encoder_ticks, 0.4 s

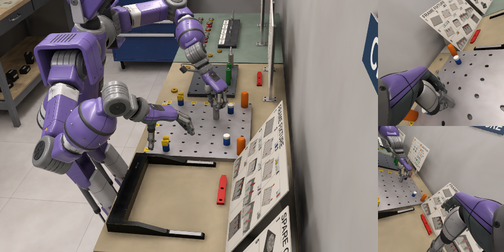R joints 20 59 36 114 90 -91 -20, 388 -383 243, 14 10 -98, 81 56 17, 96, tips 15 -12 123, 21 106 124, 4 106 125, -13 107 122. L joints 109 47 -113 115 49 -44 56, 472 91 66, 0 1 -100, -85 53 0, 15, tips 14 -30 124, 26 -59 126, 7 -61 125, -10 -43 55. Torso joints 495. Base. Camera 626 -1335 924, -15 82 -55, 99 15 -6
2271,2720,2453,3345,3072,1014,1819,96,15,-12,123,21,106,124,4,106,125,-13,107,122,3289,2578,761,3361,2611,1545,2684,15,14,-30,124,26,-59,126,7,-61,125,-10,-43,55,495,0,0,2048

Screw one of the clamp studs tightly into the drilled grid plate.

2271,2720,2454,3347,3072,1014,1820,96,15,-12,123,21,106,124,4,106,125,-13,107,122,3375,2558,650,3249,3099,1749,2002,0,20,-61,111,21,-42,119,6,-46,119,-10,-43,55,495,0,0,2048
